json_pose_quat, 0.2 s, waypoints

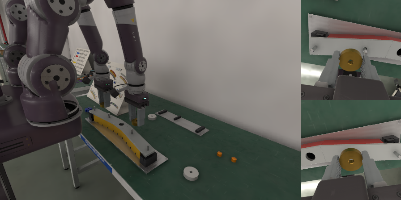R 343 -171 125, 1 -1 -100, 0 -100 1, 42. L 326 67 128, 0 1 -100, 1 -100 -1, 42. Base. Camera -27 -653 453, 63 69 -37, 74 -67 2
{"right": {"position": [0.343, -0.171, 0.125], "rotation": [0.003, 1.000, 0.000, 0.003], "gripper": 0.042}, "left": {"position": [0.326, 0.067, 0.128], "rotation": [0.005, -1.000, -0.004, 0.002], "gripper": 0.042}, "base": [0.000, 0.000, 0.000]}

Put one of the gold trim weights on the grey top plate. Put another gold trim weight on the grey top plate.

{"right": {"position": [0.328, -0.161, 0.120], "rotation": [0.000, 1.000, 0.000, 0.000], "gripper": 0.032}, "left": {"position": [0.326, 0.036, 0.122], "rotation": [-0.002, -1.000, -0.004, 0.004], "gripper": 0.032}}
